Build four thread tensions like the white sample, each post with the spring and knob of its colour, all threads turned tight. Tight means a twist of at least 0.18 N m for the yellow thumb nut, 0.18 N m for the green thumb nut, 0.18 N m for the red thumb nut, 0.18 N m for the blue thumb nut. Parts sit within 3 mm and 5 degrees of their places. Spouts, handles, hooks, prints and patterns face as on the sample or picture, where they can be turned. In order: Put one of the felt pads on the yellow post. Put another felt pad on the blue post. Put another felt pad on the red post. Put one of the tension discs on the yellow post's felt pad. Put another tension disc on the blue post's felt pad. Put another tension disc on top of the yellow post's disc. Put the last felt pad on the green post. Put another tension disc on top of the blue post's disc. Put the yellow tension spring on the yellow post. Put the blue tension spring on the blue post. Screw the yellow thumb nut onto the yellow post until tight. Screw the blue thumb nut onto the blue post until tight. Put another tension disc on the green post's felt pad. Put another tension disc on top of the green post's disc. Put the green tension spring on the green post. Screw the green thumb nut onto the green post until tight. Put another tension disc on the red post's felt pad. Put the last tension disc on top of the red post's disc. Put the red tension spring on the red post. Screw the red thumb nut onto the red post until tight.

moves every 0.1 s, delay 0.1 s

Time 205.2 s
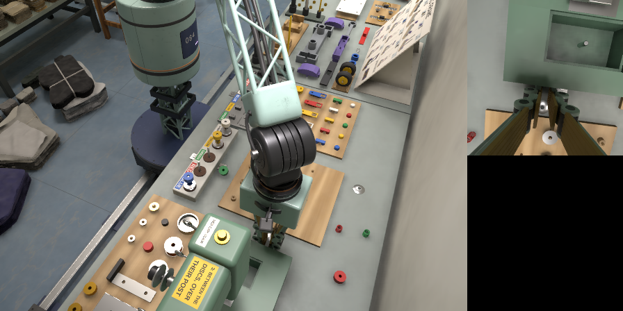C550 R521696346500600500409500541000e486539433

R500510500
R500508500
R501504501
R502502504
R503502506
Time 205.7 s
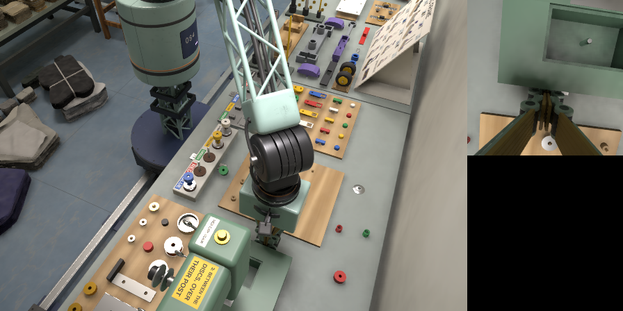C550 R521699346500600500409500541000e487541432

R503502507
R503502505
hold
hold
hold
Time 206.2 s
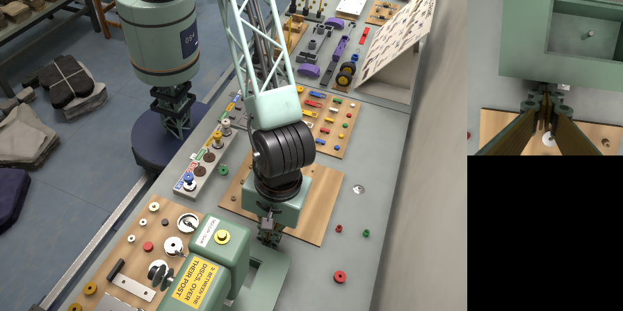C550 R522699348500600500409500541000e488540433

R503501497
R505501494
R505501494
hold
hold
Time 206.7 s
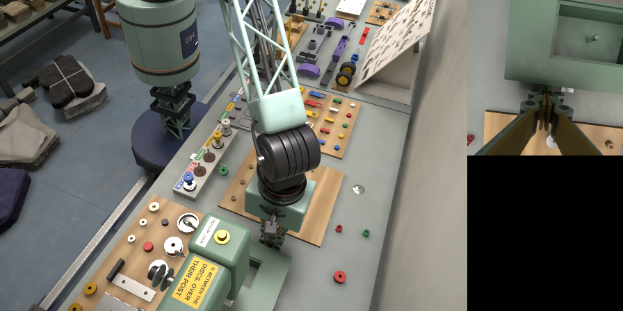C550 R524699346500600500409500541000e488542432

hold
R501501502
R502500504
R503495507
R504489509
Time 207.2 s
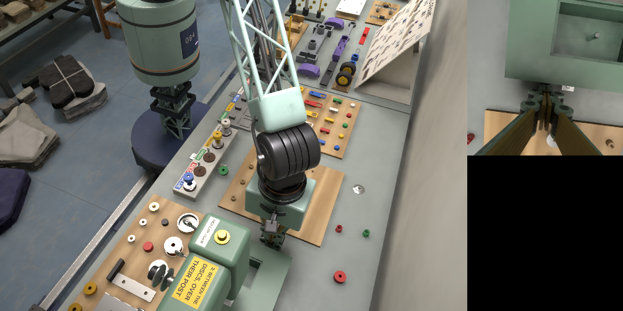C550 R524699348500600500409500541000e489540433

R505486511
R506489513
R506493512
R504496510
R502500506
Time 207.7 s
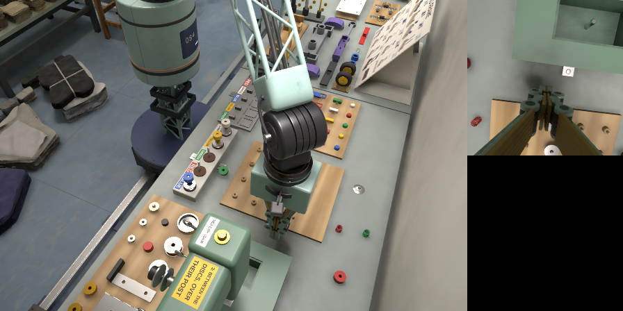C550 R527693353500600499409501541000e490534437

R501502503
hold
hold
R501502503
R502501505
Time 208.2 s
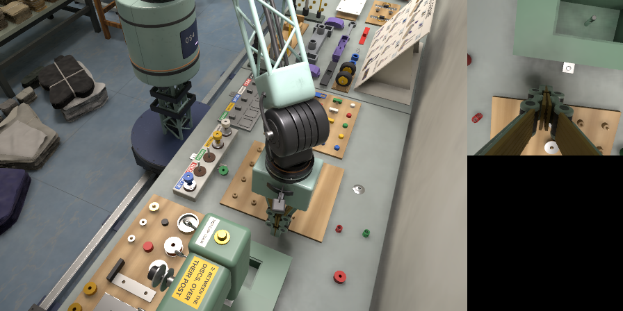C550 R527692354500600500409500541000e490533438

R502501505
R502501504
hold
hold
hold
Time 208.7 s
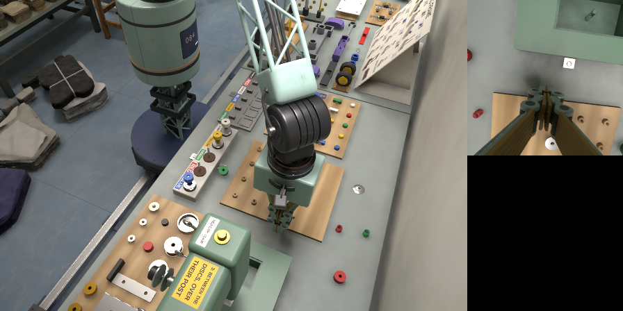C550 R528692356500600500409500541000e491531439

R500501500
R500499500
R500497500
R500494500
hold
hold
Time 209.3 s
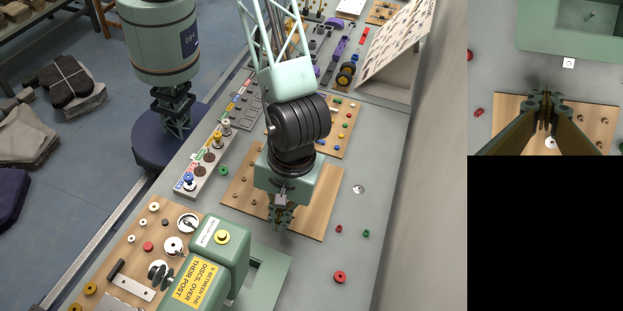C550 R528690356500600500409500541000e491530439

hold
hold
R497500501500500500540
R494500502
hold
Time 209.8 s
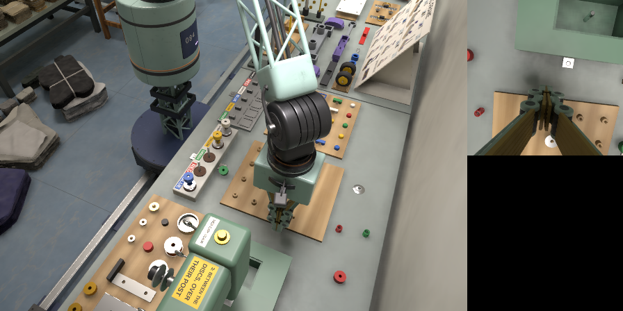C550 R528690356500600500409500541000e490530439

hold
hold
hold
hold
R502500506
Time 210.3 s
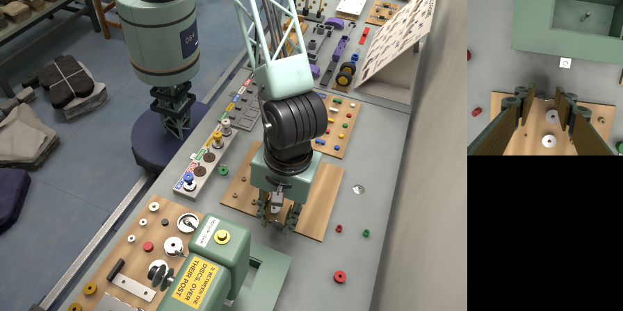C550 R527690357500600500409500541040e490530439

R504500510
R504501508
R502503502
R500507500
R500510500
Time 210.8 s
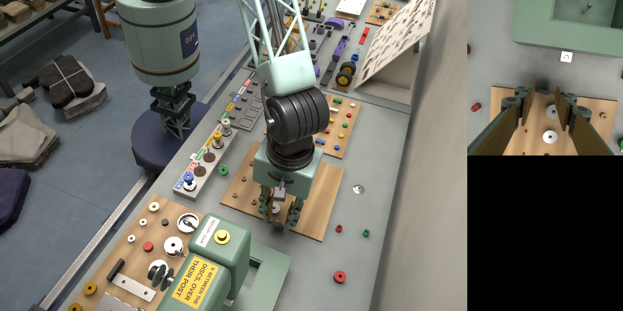C550 R528691359500600500409500541040e491528440

R500510500
R500507500
R500503500
hold
hold
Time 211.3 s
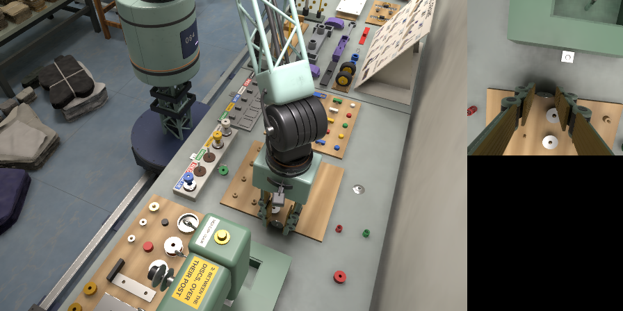C550 R528695360500600500409500541040e491531439

R500500500500500500485
hold
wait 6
R500501500
R499502499
R498503497
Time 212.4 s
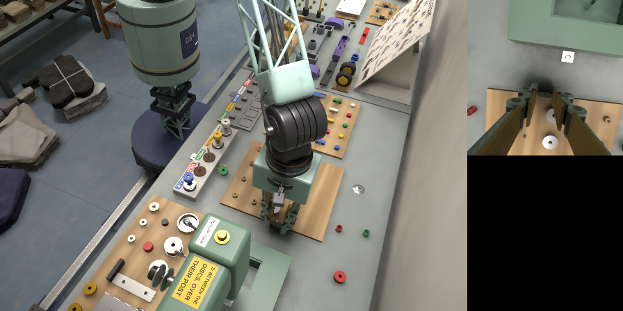C550 R528695360500600500409500541029e491531439

R497504494
R497505494
R497506494
R497507495
R497507495
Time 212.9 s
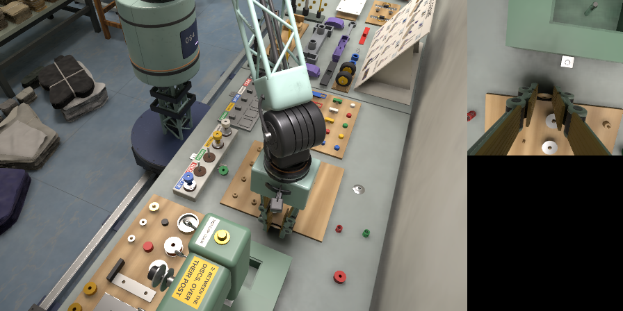C550 R527696357500600501409500541029e491533437

R498507497
R499507498
R499505499
hold
hold
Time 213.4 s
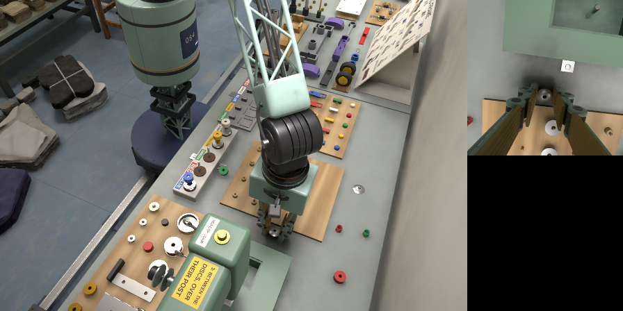C550 R526699356500600501409500541029e490536436

R500492500
R498482502
R490475513
R480477525501500500500
R472480536502500500500
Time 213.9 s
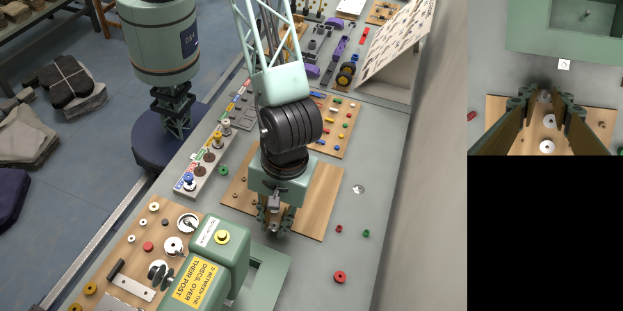C550 R524692357500600499409501541029e489529439

R467482543503500500500
R465485546504500500500
R464485547505500500500
R464487546506500500500
R464488547
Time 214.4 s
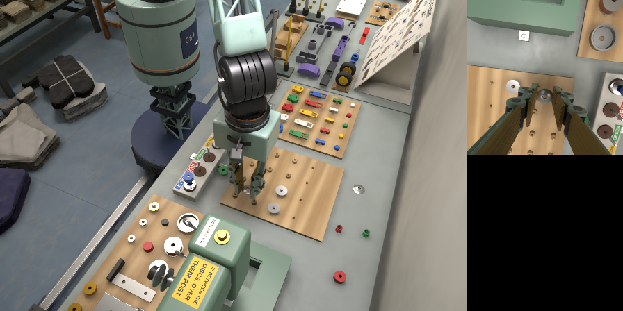C550 R505682382503600501409502541029e475504452

R464490547505500500500
R464492546505500500500
R466496543
R471501537504500501500
R481507526
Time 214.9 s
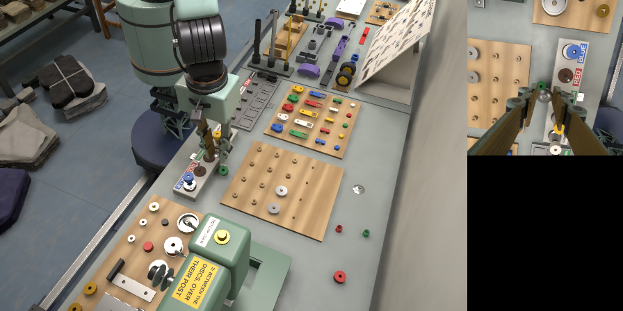C550 R487678404505600505409502541029e466493459

R490511514
R496509506
hold
hold
hold
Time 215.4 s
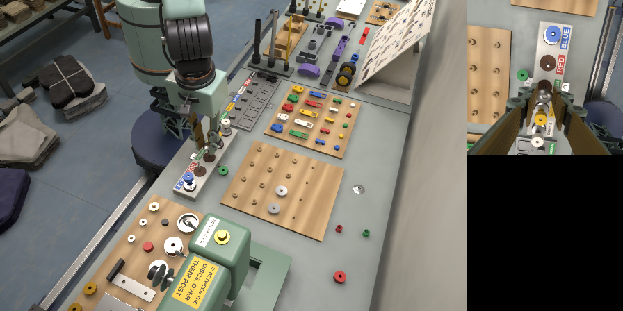C550 R481681412503600507409500541029e464493458

R500501499
R499502498
R499504498
R500504499
R501505500
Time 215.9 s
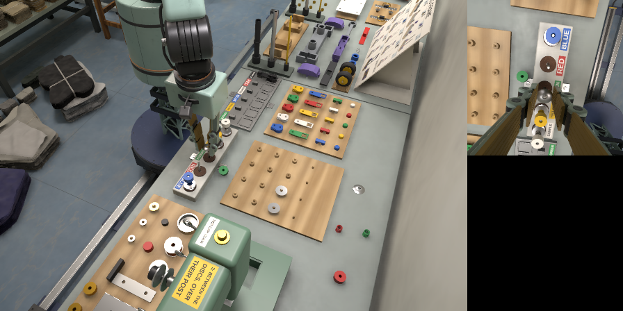C550 R481682411503600508409500541029e464493457

R500506500
R500513500
R500518500
R500517500
R500511500
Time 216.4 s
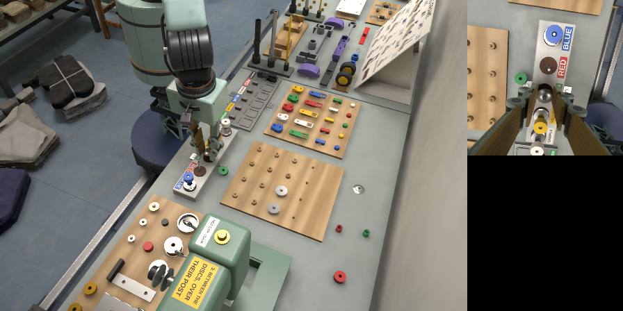C550 R481688411503600508409500541029e465497454

R500504500
hold
hold
hold
R500501500501500500513
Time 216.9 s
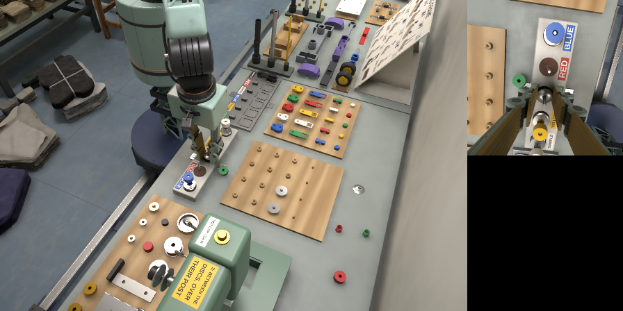C550 R481691411503600507409500541029e465499452

hold
R500500500
hold
hold
hold
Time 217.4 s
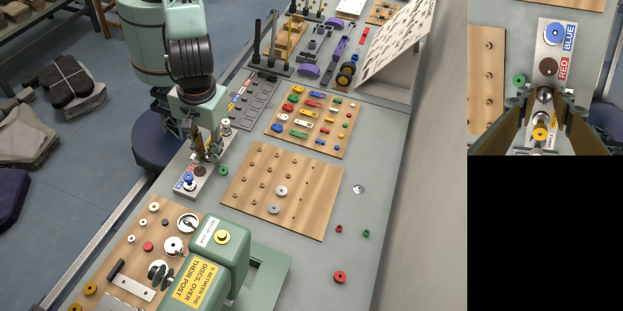C550 R481691411503600508409500542039e465500452

R500498500
R500488500
R501477500
R504471498499500500500
R511473494
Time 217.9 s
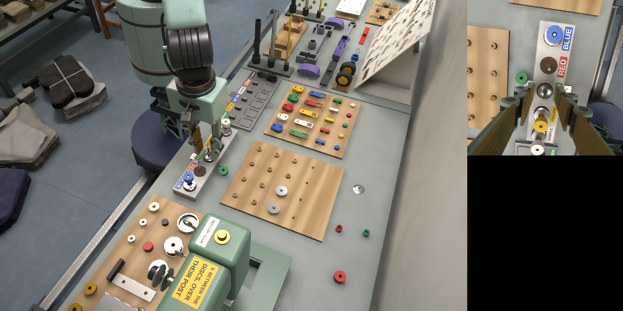C550 R482683411504600507409500541042e464494457

R528484485499500501500
R544497477499500501500
R554508472499500501500
R556512472498501501500
R556515471496501501500
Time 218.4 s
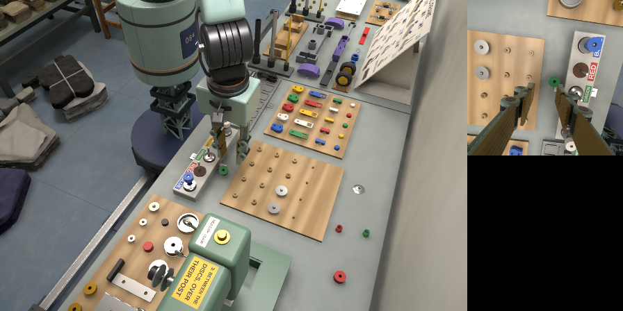C550 R501680401501600506409499542042e474496458

R556517472496501500500
R552517473496500499500
R546516476496500499500
R534514483
R521512489
